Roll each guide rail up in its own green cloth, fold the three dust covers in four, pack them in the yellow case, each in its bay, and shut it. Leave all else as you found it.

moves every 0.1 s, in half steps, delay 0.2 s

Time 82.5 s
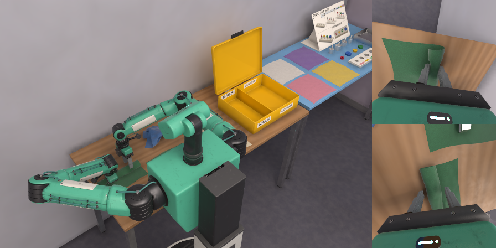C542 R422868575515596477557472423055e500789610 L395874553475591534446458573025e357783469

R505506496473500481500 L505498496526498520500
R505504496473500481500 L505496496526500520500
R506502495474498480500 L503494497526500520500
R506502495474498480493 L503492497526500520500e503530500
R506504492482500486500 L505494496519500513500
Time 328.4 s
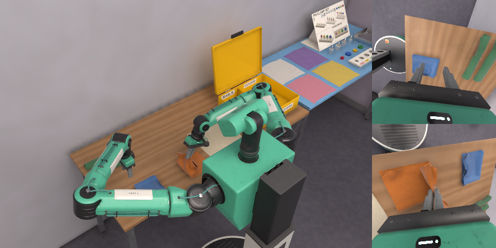C542 R505857577464590474428456447004e610791628 L429832529501600500440500580048e413762438

R527512516494500511500
R526514514494500508500e541508496
R525514516494500508500
R523514514494500508500
R522516513494500508500
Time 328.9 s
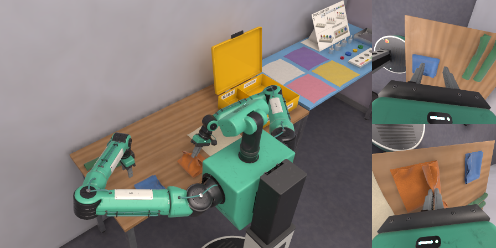C542 R512860582457585468433447449004e623794627 L430832529500600500440500580048e413762438

R521516511494500508500
R521518511494500508500
R521520511495500507500
R519520510495500507500
R515520508494500508500
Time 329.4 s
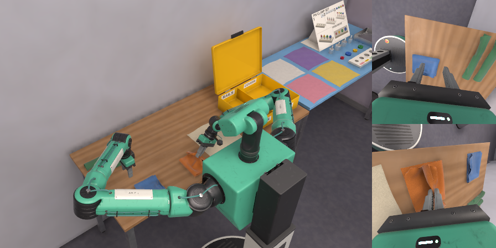C542 R518866586451579463437439452004e633798624 L430832529500600500440500580048e413762438

R515524508494500508500
R515522508495500507500
R510514505
R503504500498500501500
hold
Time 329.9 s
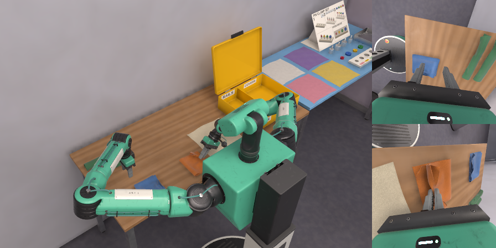C542 R522872589447575460441433455004e638802622 L430832529500600500440500580048e413762438

hold
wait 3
R500498497
hold
hold
hold
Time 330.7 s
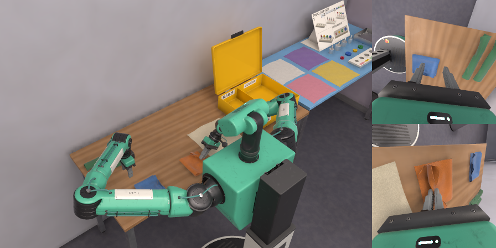C542 R521872589447574460441433455004e638803622 L430832529500600500440500580048e413762439

R503498497503500495510
R504498499509502489506
R503500500511502488500
R504500502509500486505
R505500503511500485500e472478511
R505500503512500484505
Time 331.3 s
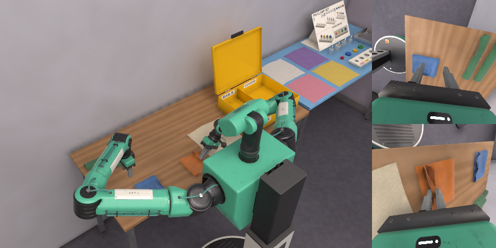C542 R522872589452581465436441452011e635800623 L430832529500600500440500580048e413762439

R508498503514500482500
R508498503515500481506
R510498505515500481500
R508500503514500482506
R510500505512500484500
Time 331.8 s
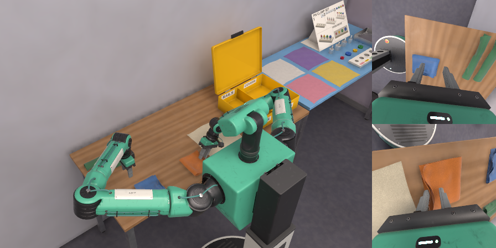C542 R523872590467591476427459445026e627794626 L430832529500600500440500580048e413762439

R510500505512500484506
R511498506514500482500
R512498508514500482507
R512498508512500484500
R511498506511500485500
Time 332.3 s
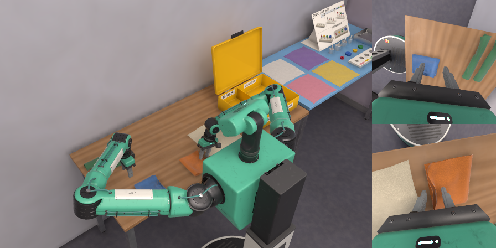C542 R526873592482598487422478442045e619791627 L430832529500600500440500580048e413762438

R508498503506500489500
hold
hold
R501466504503490497497 L513504533500500500497
R498434510506480495496e486456502 L523512568
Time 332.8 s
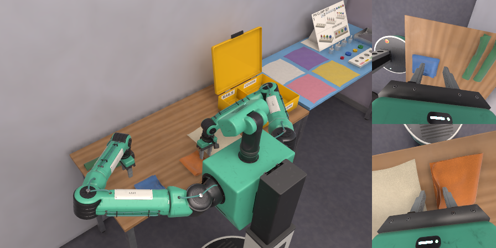C542 R528873593492599494420489441045e615790628 L429832529500600500440500580048e413762438

R495428512508478493500e484450503 L523514578
R493434514508478493500e484460500 L522514574500498500494
R492444512506476495500e483466499 L523512568e507494584
R492456512505476493500 L522510561501500502500
R491468514505474496497 L522510555
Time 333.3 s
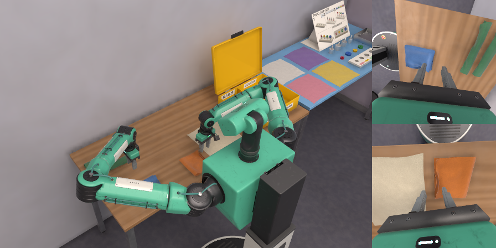C542 R526857596497600498432497426041e612778628 L434836547501600499440501580039e414760461

R489480515502470499500 L521512548
R485482516500466500500 L520510549
R482482516500466500500 L518510548500500500497
R480484517500466500500 L520512547e514504555
R480486517500466500500 L518510545e515504553
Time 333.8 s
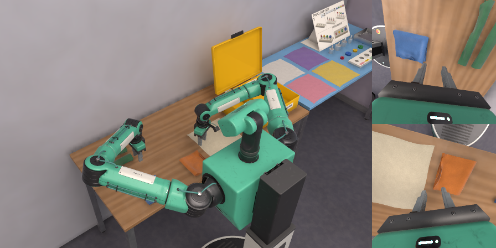C542 R522849600500600500456500410038e609775628 L440840562500600499440501580039e416761477

R479486519502468499497 L518510545e515506551
R478486517503468500500 L519510542
R475488517501466502500 L517510541
R472488519500466500500 L516510539501500502497
R469490519500468500500 L516510536
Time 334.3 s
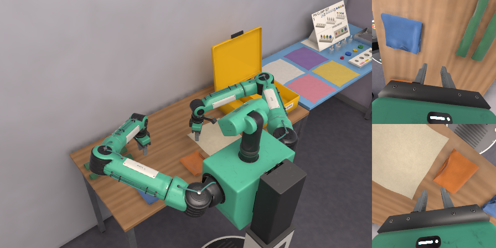C542 R516846606500600501487501401035e604774627 L444843575500600499440501580036e420762491

R469490519500466500500 L516508536
R468490521500466500497e470498497 L515508535
R466492522500466500500e463496495 L515510529
R465492523501468502500 L515508526
R463494522501468502500 L514508525502500499497e516508531
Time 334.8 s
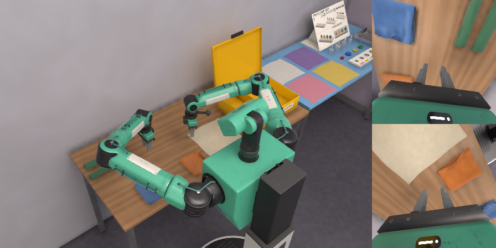C542 R507843612500600500520500402032e596773627 L448846586500600499440500580033e425765501

R462494523502466499500 L514508522
R459496526502466499500 L513508518
R456496526501466502497 L512508514
R460498524501470502500 L511506512
R477498513500482500500
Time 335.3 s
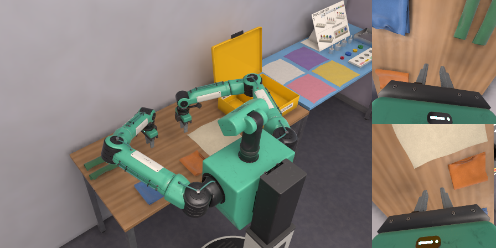C542 R496842619500600500551500414032e586774625 L452849592500600499440501580030e428767507

hold
R502496499501500502500
hold
L502498499
hold
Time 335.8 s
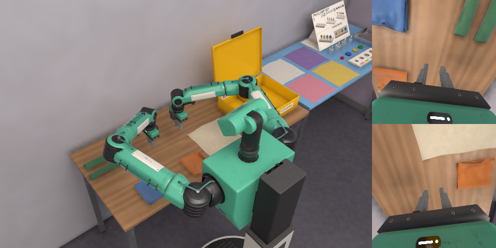C542 R491842622500600500560500420029e584775624 L453850594500600500440500580030e429767508

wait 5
L500498497
hold
hold
hold
B500497500
B500489500
B500478500
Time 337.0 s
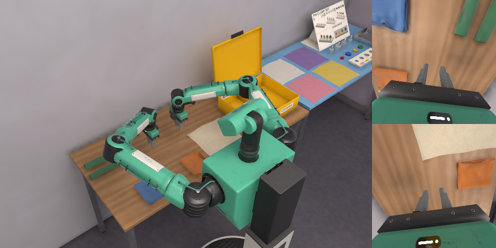C542 R491842622500600500560500420029e584775624 L453850594500600500440500580030e429767508

B500466501
B500456501
B500448500
L502498499 B500441500
B500438501
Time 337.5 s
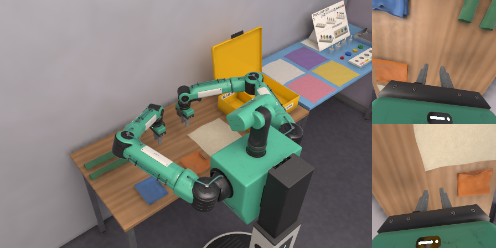C542 R505842632500600500560500420029e600775637 L466850604500600500440500580030e445767520

B500436501
B500437500
B500442500
B500447500
B500455501
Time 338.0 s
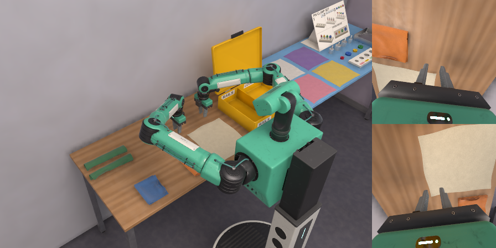C542 R532842654500600500560500420029e627775658 L494850625500600500440500580030e472767541

B500464500
B500475500
B500487500
hold
hold
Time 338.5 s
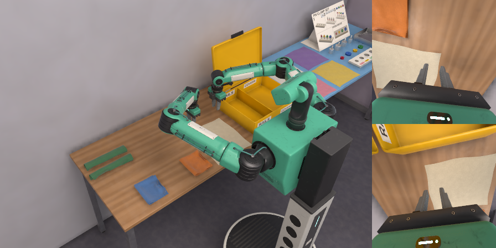C542 R548842666499600500560500420029e640775668 L510850637500600499439500580030e486767551

hold
hold
hold
R504536507 L508524509
R503574516 L512550516500500500497
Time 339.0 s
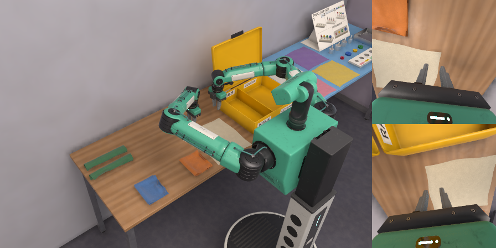C542 R548842666500600500560500420029e641775668 L510850637500600500439500580030e486767551

R504584520 L513558521
R506574519e493538498 L512552519
R505562509e492530497 L511546512501502502500e517528525
R503552503e490532495 L508540506
R501542502e490530495 L503534500
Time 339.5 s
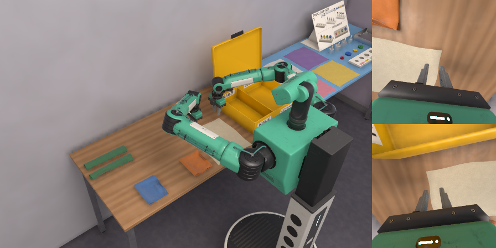C542 R549861670500600500560500420029e640786668 L512863642500600499440501580027e490776558

R502540499e490526495 L502534499
R502534499e489520496 L500530497
R500526497 L502524499
R500518497 L500524497
R502512499 L500518497
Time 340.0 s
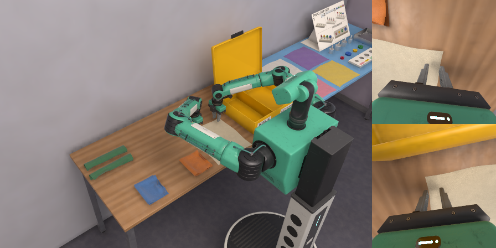C542 R549873671500600500560500420029e638791667 L513873642500600500440500580027e491782560

R502506499
L502500499
hold
hold
hold
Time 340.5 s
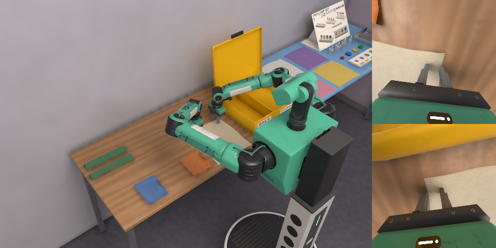C542 R549875671500600500560500420029e638792667 L513876642500600500440500580027e491783560

R502502499 L500502497
R502504499 L500504497
R500504497 L500504497
R500504497 L502504499
R502506499500500500497 L502506499
L500506500
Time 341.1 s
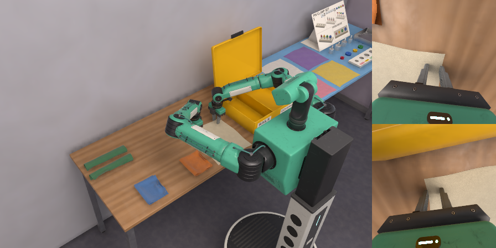C542 R549876671500600501560501420029e638793667 L513878642500600500440500580027e491784560

R502504499500500500490 L500506500
R502504499500500500496 L500506497500500500494
R503506497499500498505 L502506496
R503506495499500498495 L502506496500500500495
R505506493 L503506495
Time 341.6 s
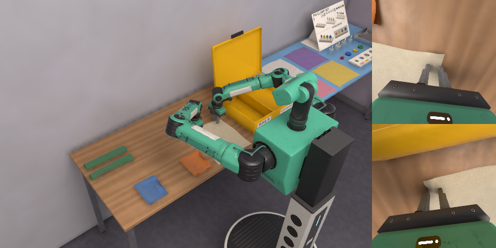C542 R549876671500600500560500420024e638793667 L513878642500600500440500580022e491784560

R506504492500500500490 L505504493500500500494
L505504493
R506504495500500500496 L503506492500500500496
R508506493 L505506490
R508504493499500498497 L505504490499500498497
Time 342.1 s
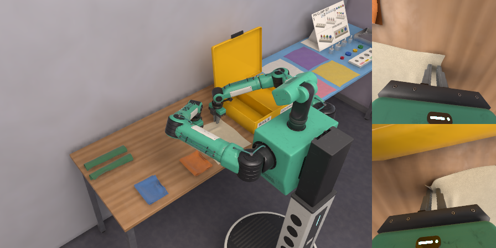C542 R550876670499600500560501420009e639793667 L514878641499600500440499580008e491784560

R508504493 L503504492
R506506495 L503506492
R506506495
R508504493 L503506492
hold
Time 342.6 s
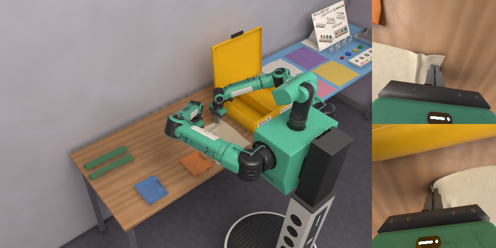C542 R550876669499600500560500420003e640793668 L515878641500600500440500580002e490784559

R503506497 L503504495
hold
L502506496
hold
hold
R504504499
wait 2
L502496496
L503488495500500500509
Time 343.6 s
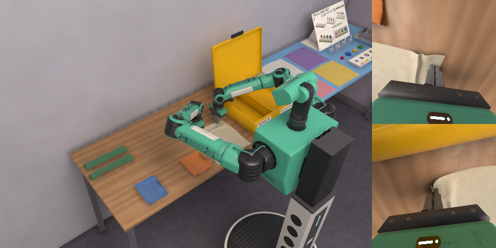C542 R551876668499600500560500420003e640793668 L515878640500600500440500580002e490784559

L503488495
L502494493501500502519
L502498493
R503504497 L505500493501500502510
L505500493
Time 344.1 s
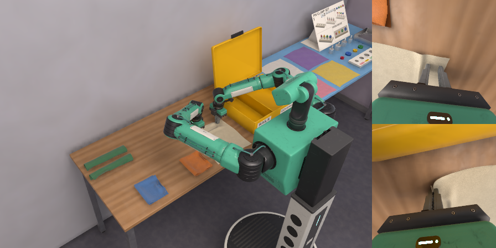C542 R551876668499600500560500420003e640793668 L515876639499600501440499580022e489783557

L502498493
L502500496
L503502497
L502504499
L502504499
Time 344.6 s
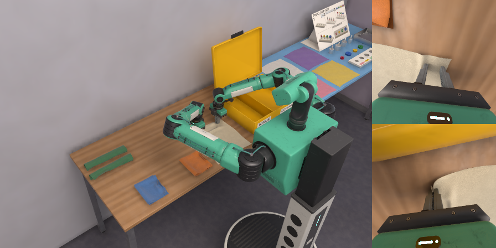C542 R551876668499600500560500420003e640793668 L516877638499600501440499580032e489783557

hold
hold
hold
L495492504
L492488509501498502500
L491494511
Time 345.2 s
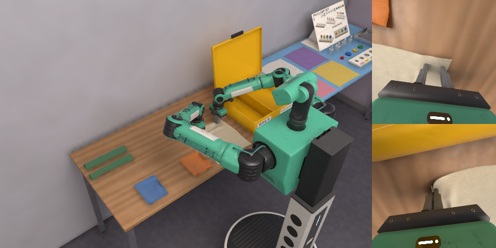C542 R551876668499600500560500420003e640793668 L516877638499600501440499580032e489783557

L492502509503500500500
L497502505e506502510
Le505498506
hold
hold
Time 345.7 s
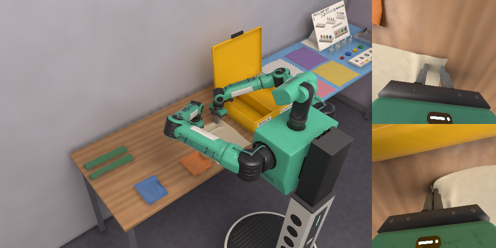C542 R551876668499600500560500420003e640793668 L514877641499600502440497580032e490782558

hold
hold
L500500500
L500502500
L502506499
L500506497
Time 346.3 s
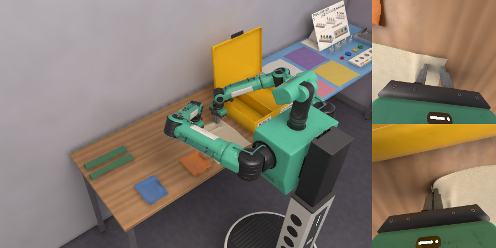C542 R551876668499600500560500420003e640793668 L514877641499600502440497580032e490783558

L500506497
L500508497
hold
L500506497
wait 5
L500508497497500500500
L500506497
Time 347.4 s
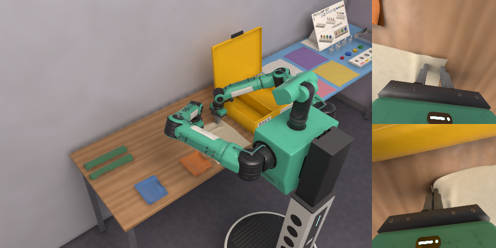C542 R551876668499600500560500420003e640793668 L514878641499600502440498580032e490783558

hold
hold
L500506497
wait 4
L500508497500500500500
L500508497499500498500
L500506497
L500506497499502498500
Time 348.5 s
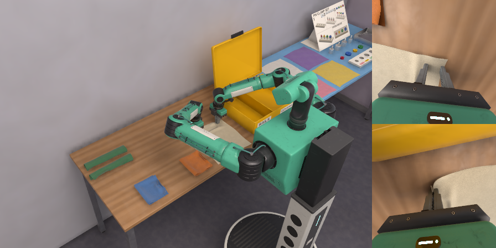C542 R551876668499600500560500420003e640793668 L514878641500600500439500580032e490784559

hold
L500506497500500500500
hold
hold
L500506497500500500494
L502506496
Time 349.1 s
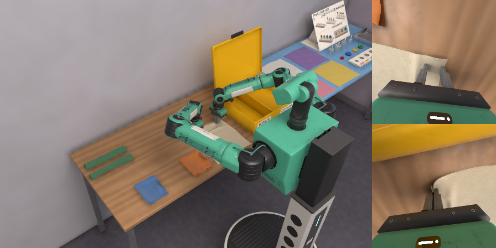C542 R551876668499600500560500420003e640793667 L514878641500600500440500580031e490784559

L503506495500500500496
L503506495
L503506495500500500495
hold
L503506495499500498495
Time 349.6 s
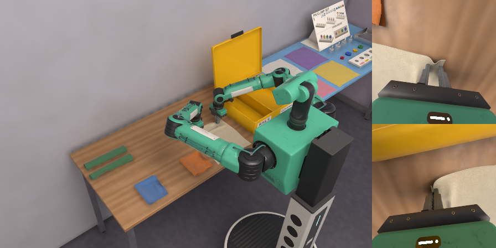C542 R551876668499600500560500420003e640793668 L514878640500600500440500580017e490784559

L505506493
L505508493500500500497
hold
L503506495499502498497
L505506493
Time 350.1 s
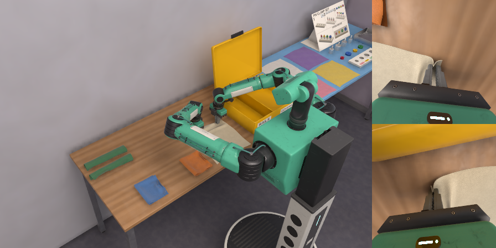C542 R551876668499600500560500420003e640793668 L515878640500600500439500580009e490784558

L505506493500500500500
hold
L503508495
hold
L503506495
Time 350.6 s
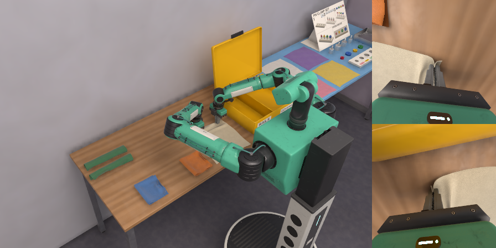C542 R551876668499600500560500420003e640793668 L515878639500600500440500580004e490784558

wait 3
L502508496
hold
hold
R505496496 L502498493
R506486495 L505486490497500500500
R506478492502500499500 L506478489497500500495
R508474491 L508472488
R508472488 L508468488501500502500
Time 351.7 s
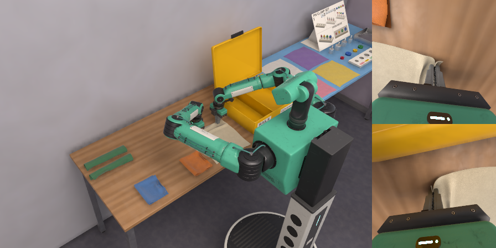C542 R551874668500600500560500420003e641791668 L516876638500600499440501580003e489782557

R508470488501500502500 L508468488
R509468486503502503500 L509470486503500500500
R511468482 L510468484504500502500
R514468480503500500500 L511468482e496476493
R516466478504498502500 L514468480503500503500
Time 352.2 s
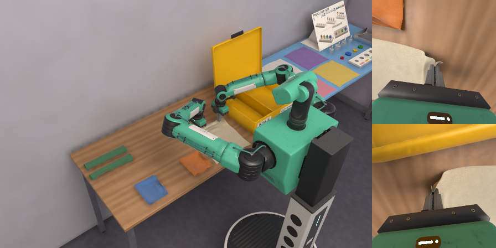C542 R554867665499600501560502420003e644787669 L518868635500600501440499580002e486777553

R517468477508500506500e518476505 L516468478508500506500
R517468474511500509500 L517468474511500509500
R520466469514500509500 L520466469514500509500
R523468466515500511500 L522466467515500511500
R523474466515500511500 L522476467515500511500e497472487
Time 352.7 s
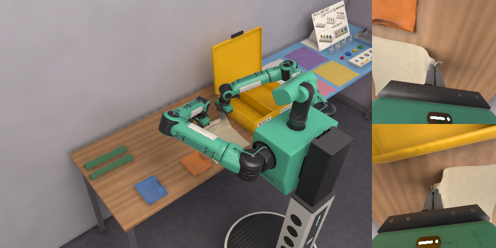C542 R558858658494599509560511420003e651780671 L522859629494599508440490579002e484768548

R523482469512500511500 L523484469512500511500e497472487
R523492469511500509500 L522490470511502509500
R523496469512500508500 L522496470511502509500
R522496470512500508500 L520498472511500509500
R520498469509500508500 L520498472509500508500
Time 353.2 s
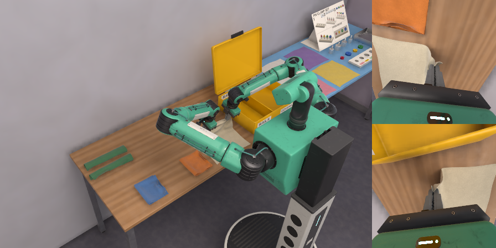C542 R564853650484596522558527423003e657777671 L528854621484597521442474578002e483762544

R520500469509500508500 L522498470511500506500
R522500470509500508500 L520500469512500508500
R522498470512500508500e501498502 L519500470511500509500
R522500470512500508500 L520500472509500508500
R520502469509500508500 L522504470509500508500
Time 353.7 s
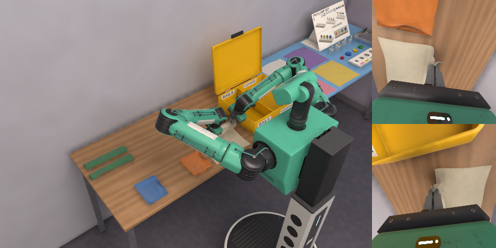C542 R570853642477592532555539426003e658778672 L533854613477592531445461574002e482761543

R520506469508500506500 L523508469509500508500
R522512470508500506500 L522510470509500508500e508510515
R523516469508500506500 L520516469509500508500e507514517
R523520469509500508500 L522520470508500506500
R520522469509500508500 L522524470508500506500
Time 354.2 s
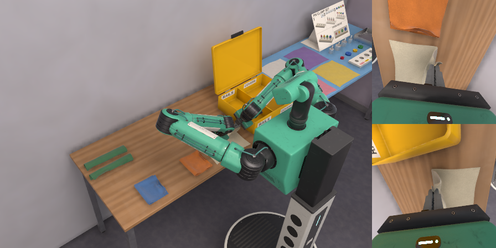C542 R576855634470587540552550430003e657782671 L539856605470587539448451570002e484764546

R519524470510500505500 L520526472509500508500
R519524473510500505500 L519524473509500508500
R519526473507500505500e485530498 L517526474508500506500
R519528476505500506500e485528495 L516528475505500503500
R519530476505500503500 L514532477505500503500
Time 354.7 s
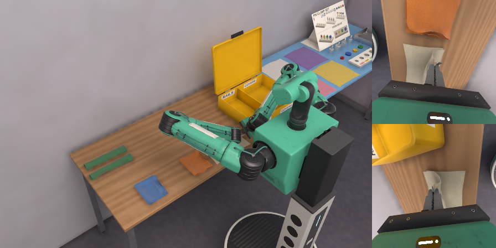C542 R581862626465581547549559435003e652791670 L544863598465581547452442565002e486774552

R517532477505500503500 L516532478504500505500e514536522
R514536480505500503500 L514534480504498505500
R513534481504500505500 L512534484505500503500
R508520488 L506520489
L502506493501500502500
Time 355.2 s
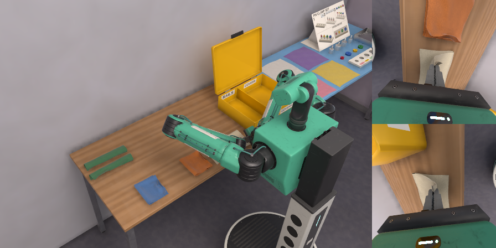C542 R585872620462577551546564438003e648801668 L548872592462578550453437562002e489785558

hold
L502500499
hold
hold
hold
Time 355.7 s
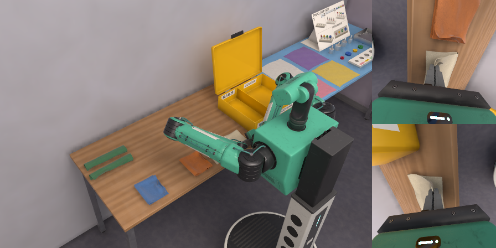C542 R586873619461577551546564439003e648802668 L549874591462577551454436562002e490786558

R500500500 L500500500
hold
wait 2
R494494505 L491496508e488504484
R488490511502500499505 L486494515500500500510e475512469
R491492505497500497500 L489496509497500497505e482508473
